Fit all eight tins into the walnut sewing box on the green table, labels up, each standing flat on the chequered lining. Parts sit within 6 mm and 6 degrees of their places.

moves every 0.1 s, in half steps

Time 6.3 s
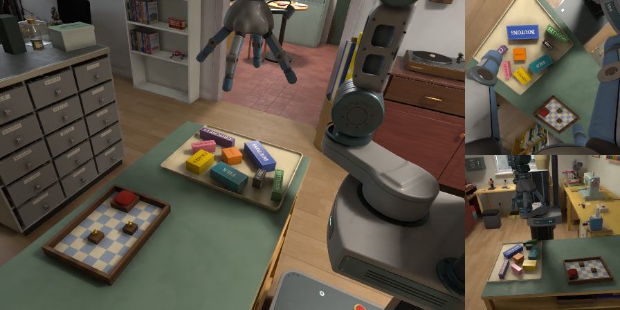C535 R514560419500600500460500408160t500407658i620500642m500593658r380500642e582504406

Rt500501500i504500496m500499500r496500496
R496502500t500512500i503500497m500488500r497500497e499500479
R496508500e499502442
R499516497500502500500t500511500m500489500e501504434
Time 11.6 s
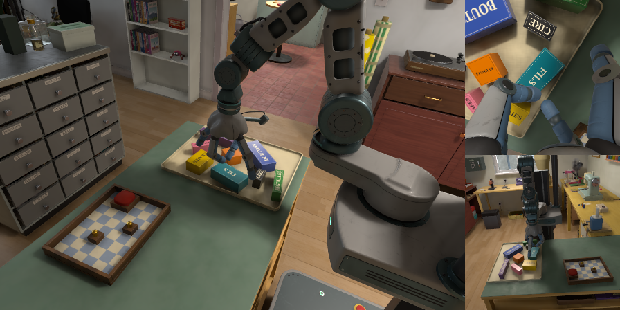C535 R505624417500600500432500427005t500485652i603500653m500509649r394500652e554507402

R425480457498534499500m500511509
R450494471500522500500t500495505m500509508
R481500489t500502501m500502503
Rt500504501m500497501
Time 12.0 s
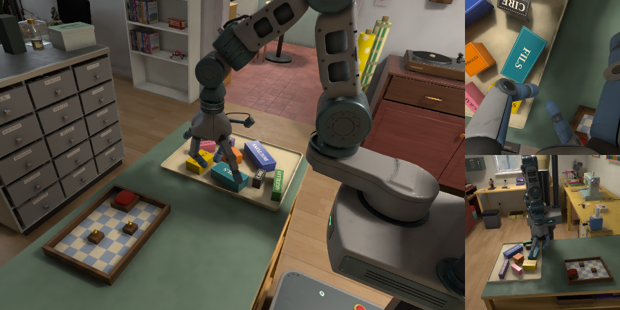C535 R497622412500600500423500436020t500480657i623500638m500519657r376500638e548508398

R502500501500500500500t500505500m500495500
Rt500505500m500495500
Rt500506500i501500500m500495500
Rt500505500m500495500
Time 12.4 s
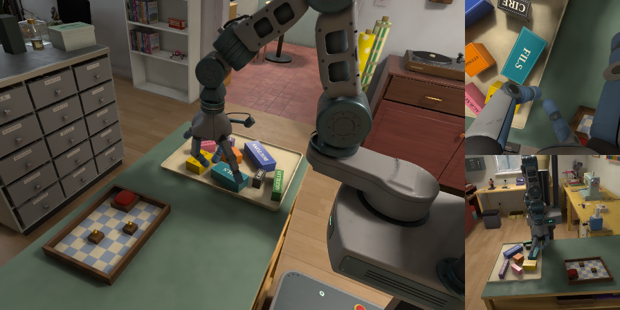C535 R497622412500600500423500436008t500486658i624500638m500513658r376500638e548508398

Rt500505500m500495500
Rt500506500m500495500
R502502501t500493500m500508500
R509506504500496500500t500480500m500521500
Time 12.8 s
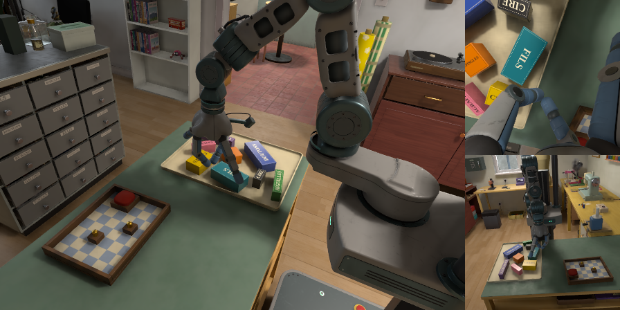C535 R497622412500600500423500436006t500487658i624500638m500512658r376500638e548508398

R521514512500492500500t500476499m500529500
R538524523500484500500t500478500
R550532529500478500500
R554536531500476500500
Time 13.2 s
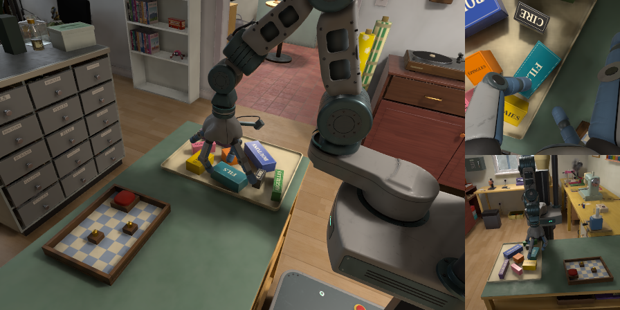C535 R505628417500600500432500427057t500462658i624500638m500538658r376500638e550508402

R549532528500478500500
R534524521500484500500
R521514512500492500500
R511506505
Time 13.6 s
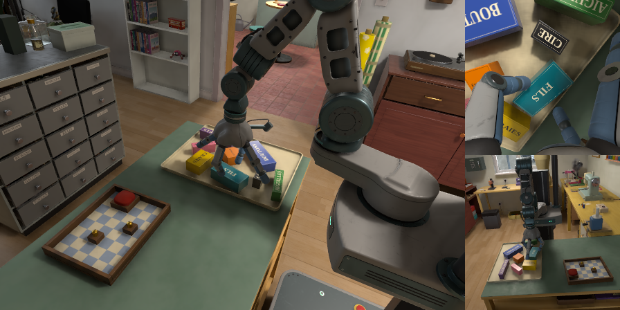C535 R512632421500600500439500421059t500461658i624500638m500539658r376500638e551508406

hold
R500500500500500500500
hold
Rt500502500m500498500
R500506500t500506500m500494500
R501516503
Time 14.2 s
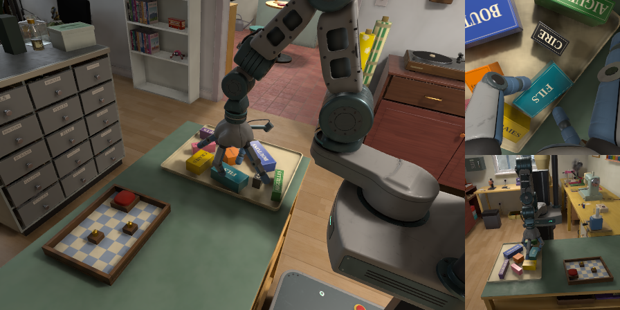C535 R512633421500600500439500421055t500463658i624500638m500537658r376500638e551508406

R499520502t500506500m500494500
R499516502t500506500m500494500
Rt500506500m500494500
Rt500502499m500498499
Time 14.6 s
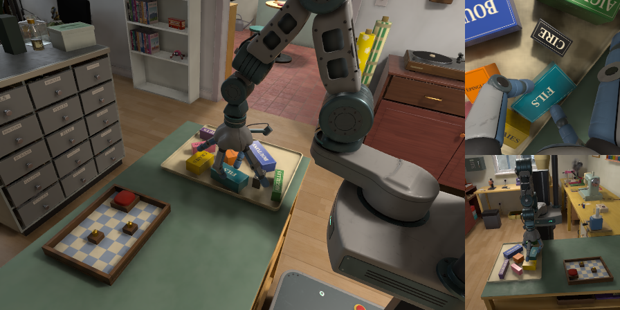C535 R512636421500600500439500421044t500469658i624500638m500532658r376500638e548510407

Rt500506497i498500501m500491496r502500502
Ri497500503r504500503
Rt500507498i496500504m500490497r505500504
Ri494500505m500490497r504500504
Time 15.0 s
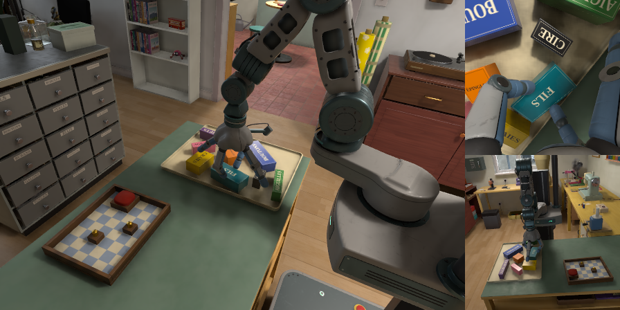C535 R512636421500600500439500421039t500471657i622500640m500530657r379500641e548510407

Rt500506498m500490497r506500505
Rt500505498i496500503m500491497r507500505
Rt500506498i495500504m500490497r505500504
Ri493500505m500489496r505500503
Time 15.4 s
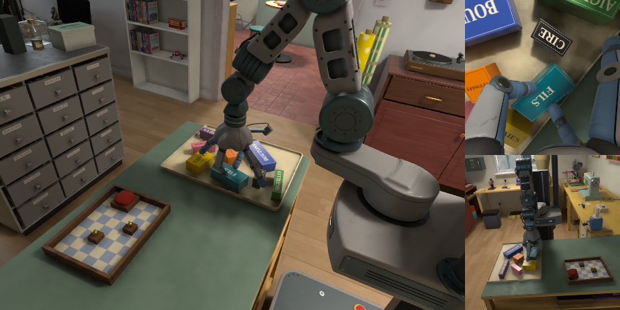C535 R512636421500600500439500421034t500474656i616500645m500527656r386500646e548510407

R502502501t500507497i493500505m500488495r506500504
R502498501t500508497m500487495
R502486501t500509496i495500503m500485494r506500504
R500472500t500510496i496500503m500484493r505500503
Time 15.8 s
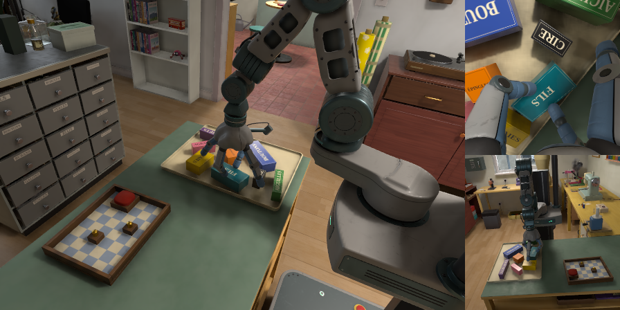C535 R512635421500600500439500421034t500474656i609500649m500526656r391500650e549509407

R494460495500502500500i495500503m500483493r505500503
R483454489500506500500t500511495i496500502m500482491r505500502
R467454482500514500500t500512495i498500501m500481491r505500503
R450458471498522499500t500513494i497500502m500480490r505500502
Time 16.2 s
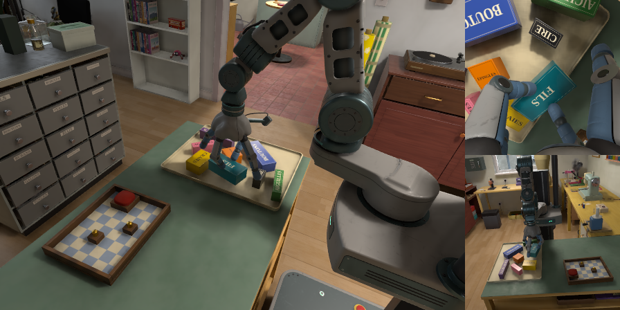C535 R509626419500600500435500424034t500474656i604500652m500526656r397500653e554507403

R425472457498532499500i495500502r504500502
R406488445500542500500
R397498438500546500500
R393500437500546500500i497500501r502500501
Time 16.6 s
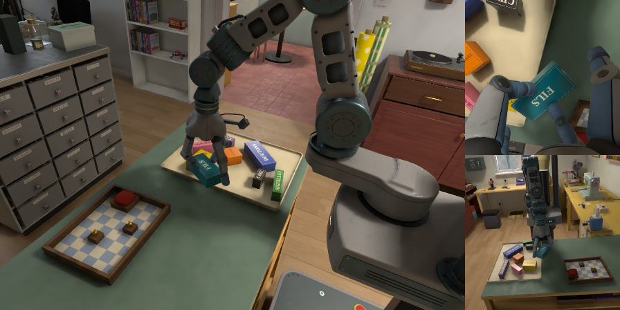C535 R491622409500600500417500445034t500474656i600500655m500527656r401500655e543509397

R392500438502546501500
R392500438502548501500
R395500437501548503500
R395500437499546502500
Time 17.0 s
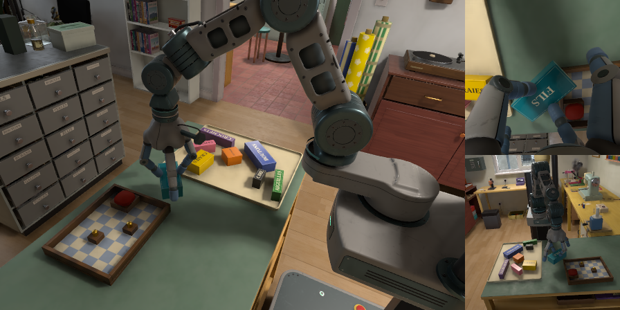C535 R468622396501600500403501476034t500474656i598500655m500527656r402500656e527516388

R395500437499546502500
R392500438501546503500
R394502439501546503500
R396504440501546503500
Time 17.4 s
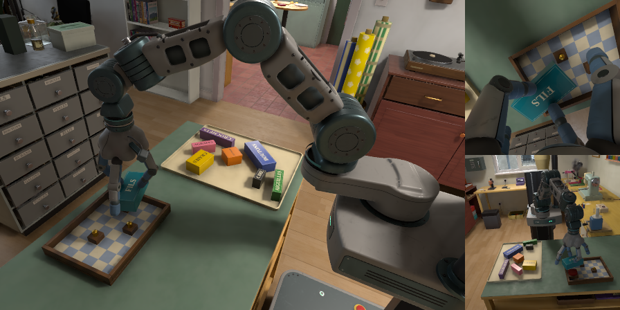C535 R446622383501600500400501509034t500474656i598500655m500527656r402500656e512529380

R407504448501540503500
R423504458501532503500
R445504471498524504500
R465504481498514504500
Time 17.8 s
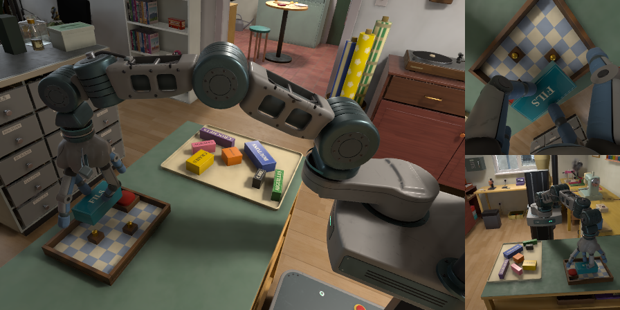C535 R431624373501600500406501533034t500474656i598500655m500527656r402500656e501547373

R481500493501508503500
R491498496
hold
R500498500499498502500
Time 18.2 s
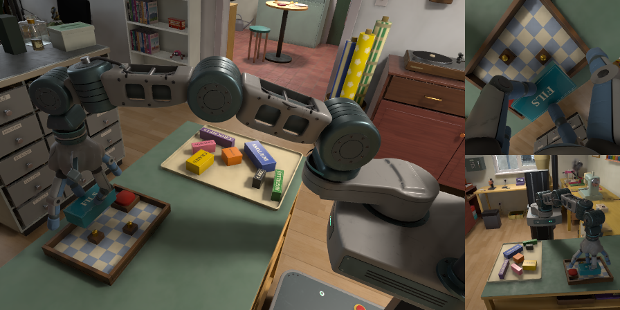C535 R428624372500600500407500537034t500474656i598500655m500527656r402500656e500552372

hold
hold
R498502499
R496502498502500501500
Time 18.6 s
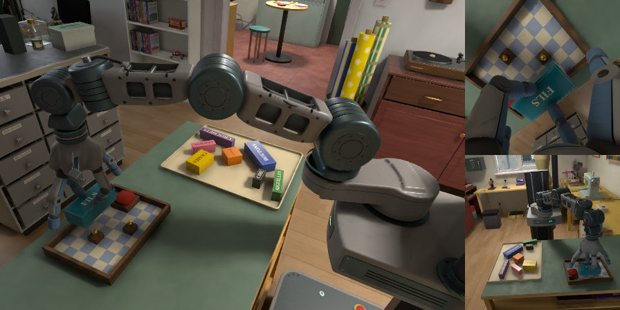C535 R428624372500600500407500536034t500474656i598500655m500527656r402500656e500551372

R498502499
R499502497
R500510500
R500518500
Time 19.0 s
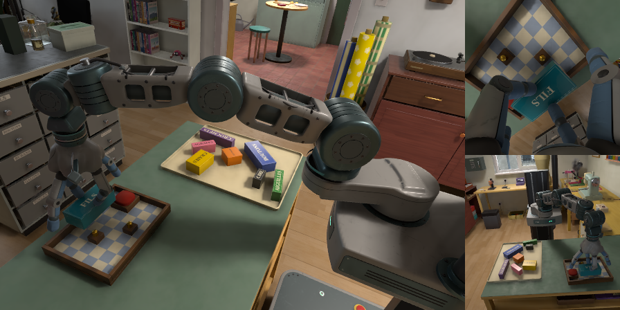C535 R428625372499600501407499536034t500474656i598500655m500527656r402500656e500552371

R500524500
R499528502
R499530502
R499528502
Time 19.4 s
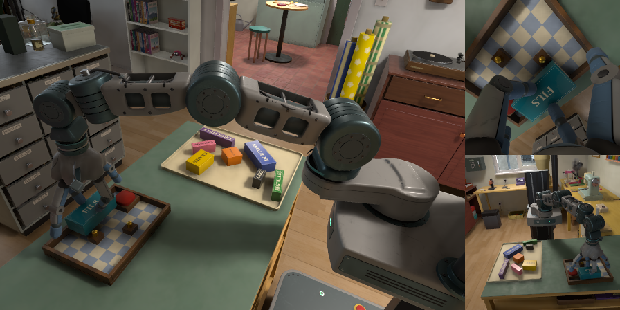C535 R428631372499600501407499536034t500474656i598500655m500527656r402500656e499554371

R500520500
R500512500
R500506500
hold
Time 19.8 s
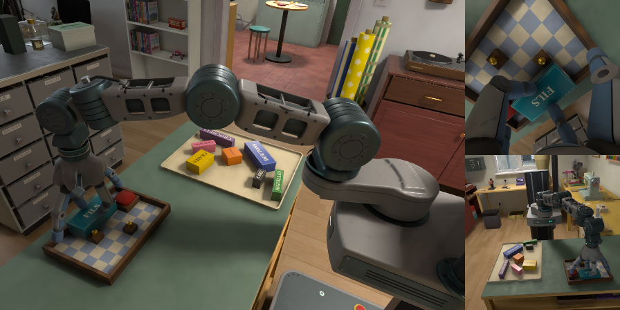C535 R428634372499600501407499536034t500474656i598500655m500527656r402500656e499555372

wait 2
R500498500t500510496i502500499m500483492r498500499
R500496500t500501499i512500494m500494497r488500494
Rt500491501i517500490m500508500r482500489
Rt500487501i520500487m500513501r480500487
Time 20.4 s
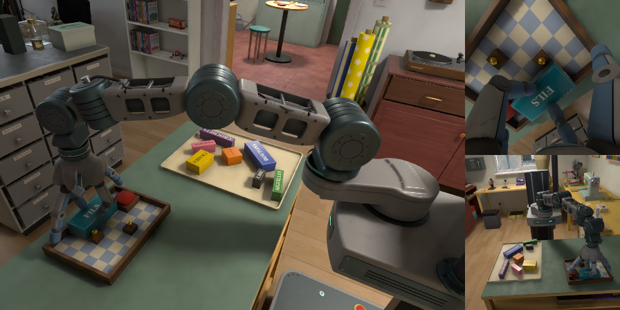C535 R428634372499600501407499536035t500472656i607500651m500526656r394500651e499555372

R500494500t500487501i517500488m500515502r485500489
R501488503t500494500i512500491m500509501r489500492
R511480510500498500500t500498500r493500494
R523476520500494500500
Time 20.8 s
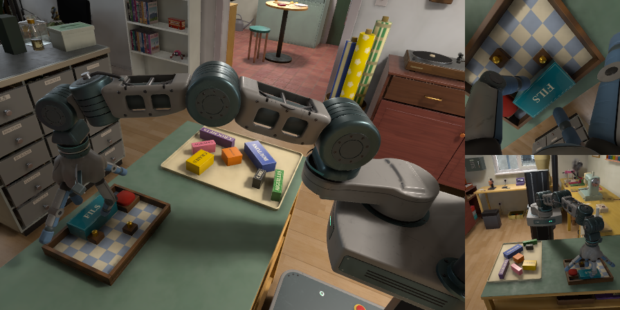C535 R428632373499600501407499536060t500461657i623500639m500539657r377500640e500553372

R542480538500488500500
R562488555500484500500
R584496574500478500500
R601498589498474499500
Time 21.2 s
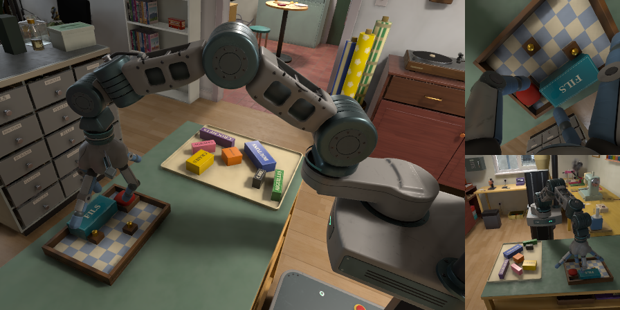C535 R440629383498600501403498525060t500460657i624500638m500540657r376500638e507535379

R610500598499472497500
R615500598499472497500
R614500596499470497500
R611500596499470497500
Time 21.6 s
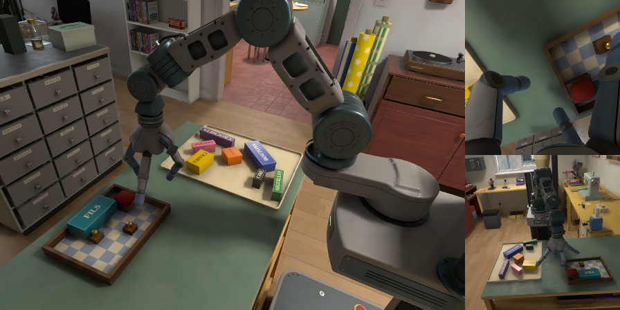C535 R463629404498600500400498504060t500460657i624500638m500540657r376500638e521521392

R611502596502472496500
R611502596502472496500
R611502596499472497500
R608502597499472497500
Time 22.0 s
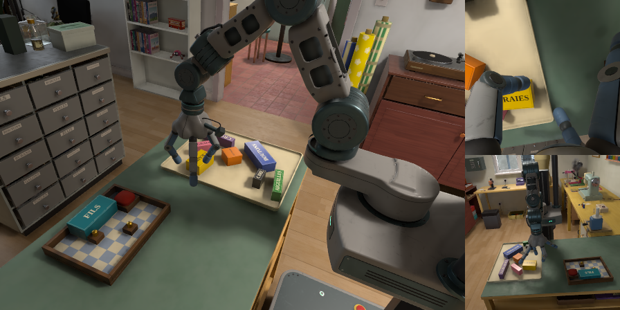C535 R486629424499600500402499483060t500460657i624500638m500540657r376500638e535514404

R607506595501472498500
R602508588501472498500
R586510575501478498500
R567512559499482497500
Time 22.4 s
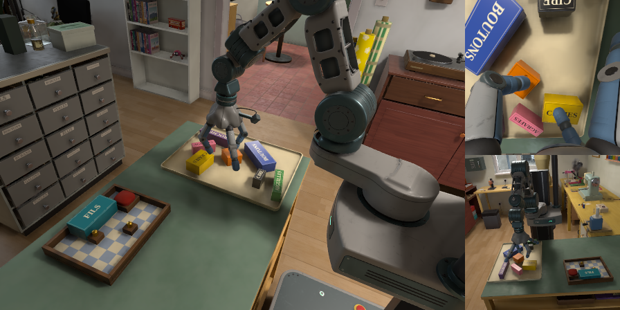C535 R507631442499600500407499464060t500460657i624500638m500540657r376500638e547512415

R543510539501488498500
R526508524500494500500
R513504511500498500500
hold
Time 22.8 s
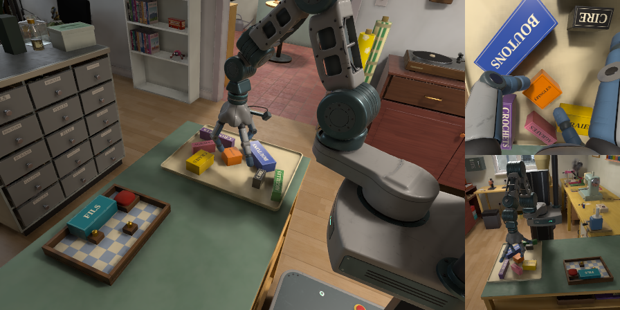C535 R513632448500600499409499459060t500460657i624500638m500540657r376500638e550512420

hold
hold
R498510499t500504500m500496500
R498520499
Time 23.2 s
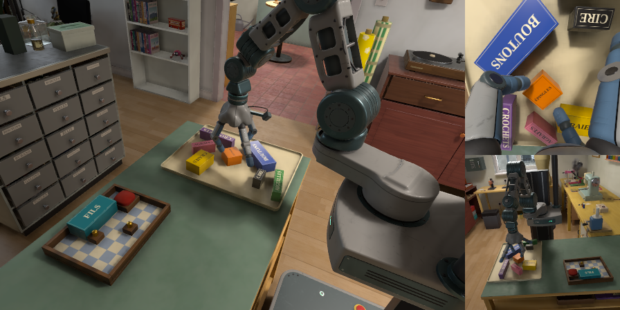C535 R513633448500600500409500459059t500461657i624500638m500539657r376500638e550512420

R497520501t500504500m500496500
R499512502t500504500m500496500
R500506500t500504500m500496500
Rt500504500m500496500
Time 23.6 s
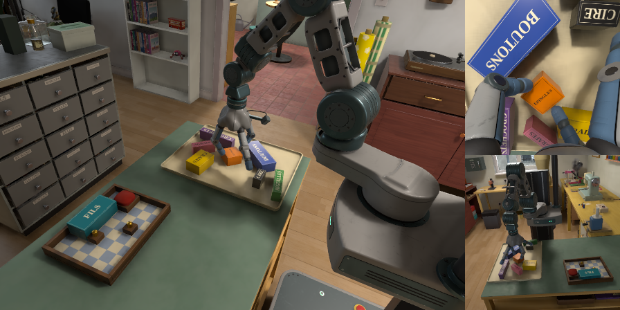C535 R513636448500600500409500459049t500466657i624500638m500534657r376500638e548514421

Rt500499500m500496500
Rt500504499i499500501m500493498r501500501
Ri497500503r503500503
Rt500506498i496500503m500493497r504500504
Ri496500503
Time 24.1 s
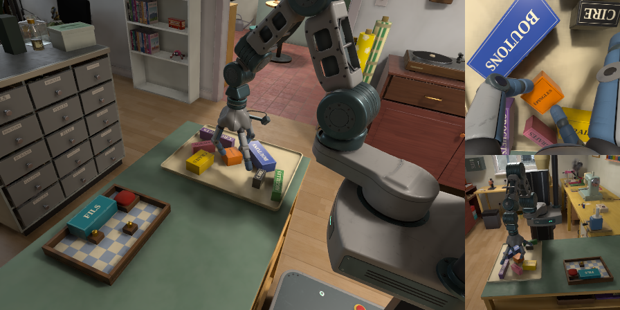C535 R513636448500600500409500459045t500467657i622500640m500532657r378500640e548514421

Ri497500503r503500502
Rt500505499i495500504r502500502
Ri495500504
R500496500i497500502r504500503
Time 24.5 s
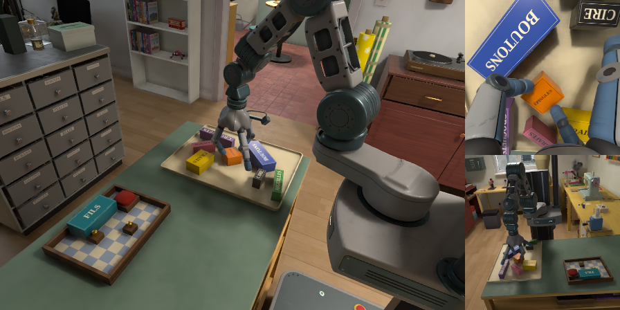C535 R513636448500600500409500459045t500468657i617500644m500532657r381500642e548514421

R500490500i498500502r502500501
R500478500m500494499
R498466499t500503499i498500501m500495499r503500502
R494456490500498500500t500503499i500500499m500495499r504500503
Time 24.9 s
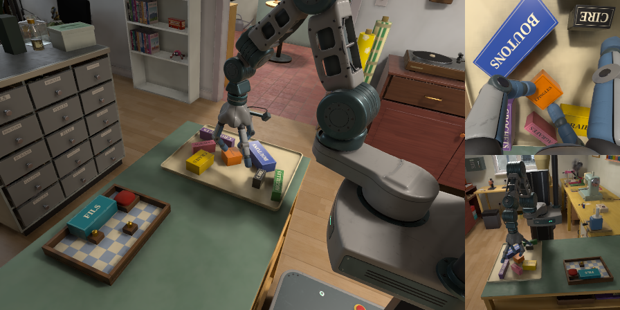C535 R513632448500600500409500459033t500473656i615500646m500525655r383500644e550512419

R485454480500494500500t500501502i509500492m500501503r492500494
R470458461501490498500t500500502m500501503
R467468457501490498500t500501502m500501503
R479486474500494500500t500504501m500497501
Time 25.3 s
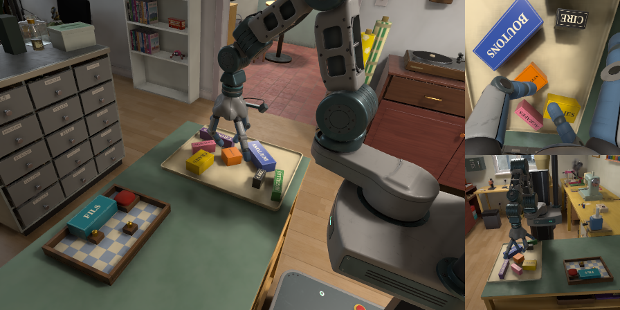C535 R508623441500600500411500454032t500474657i623500639m500525657r377500639e552509412

Rt500505500m500495500
Rt500505500m500495500
R500500500t500506500m500495500
Rt500505500m500495500
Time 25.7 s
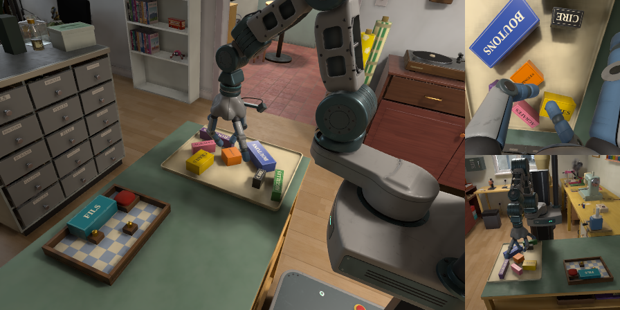C535 R507623441500600500412500453020t500480658i624500638m500520658r376500638e552509412

Rt500506500m500495500
R500500500t500506500m500495500
Rt500506500m500495500
Rt500506500m500495500
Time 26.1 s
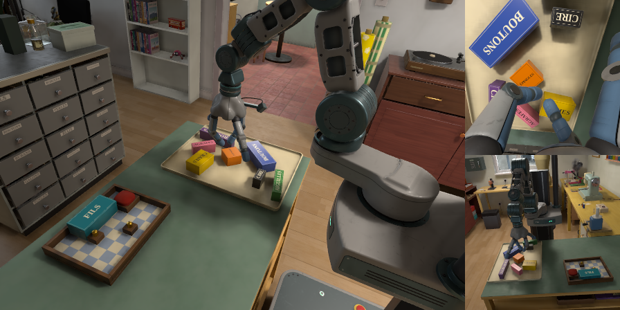C535 R507623441500600500412500453008t500487658i624500638m500514658r376500638e552509412

Rt500506500m500495500
R502502501t500493500m500506500
R505510507500502500500t500478500m500520500
R512520517500504500500t500469500m500528500
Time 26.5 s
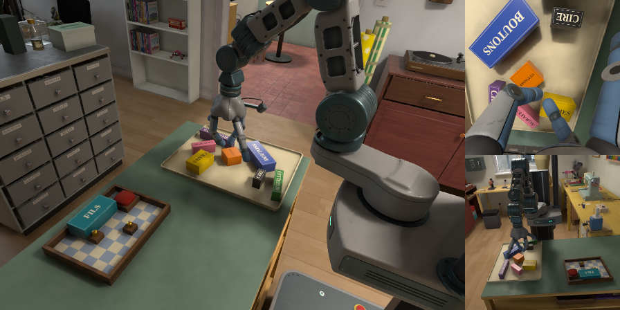C535 R508624441500600500412500453014t500484658i624500638m500517658r376500638e552509412

R522534528500506500500t500477500
R528544534500508500500t500488499
R522536528500508500500
R514522518
